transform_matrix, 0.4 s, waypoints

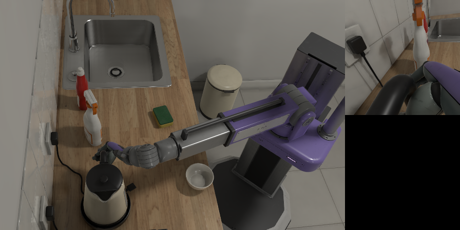R 718 -447 1028, 63 -38 -68, -60 -80 -11, 30, tips 15 22 122, 21 67 123, 4 68 123, -12 67 120, -28 71 108. Camera 1216 102 2245, -55 -30 -78, -60 79 11
matrix: 0.501 -0.596 0.628 0.718 -0.473 -0.796 -0.378 -0.447 0.725 -0.107 -0.680 1.028; gripper: 0.030; thumb: 0.015 0.022 0.122; index: 0.021 0.067 0.123; middle: 0.004 0.068 0.123; ring: -0.012 0.067 0.120; little: -0.028 0.071 0.108

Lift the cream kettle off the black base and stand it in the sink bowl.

matrix: 0.501 -0.596 0.628 0.719 -0.473 -0.796 -0.378 -0.447 0.725 -0.107 -0.680 1.028; gripper: 0.014; thumb: 0.015 0.031 0.122; index: 0.021 0.059 0.122; middle: 0.004 0.060 0.123; ring: -0.012 0.059 0.120; little: -0.028 0.062 0.108
